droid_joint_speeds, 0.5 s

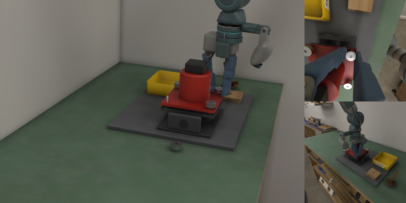R joints -4 35 112 0 32 -93, 533 35 87, 0 0 -100, -99 -12 0, 24. Torso joints 256. Camera 40 1086 488, 53 -77 -36, -82 -58 4

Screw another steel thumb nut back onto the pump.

[-0.04, 0.01, -0.03, -0.02, 0.01, 1.92, 1.00, 0.000]
